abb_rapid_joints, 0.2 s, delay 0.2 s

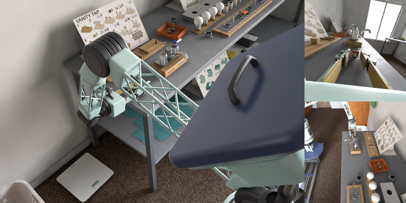R joints -2 64 95 -84 85 -21, 835 -305 821, -3 -99 -12, -100 3 0, 45. Torso joints 17. Base. Camera -39 521 1842, 50 -52 -69, -75 -66 -5
MoveAbsJ [-2.1,64.3,94.7,-84.0,84.7,-21.2], vmax, fine, tool0;
g_MoveTo 44.7;
Set_torso [17.0];
Set_base [0.0,0.0,0.0];

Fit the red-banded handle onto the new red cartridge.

MoveAbsJ [-2.1,64.3,94.8,-84.0,84.7,-21.2], vmax, fine, tool0;
g_MoveTo 21.7;
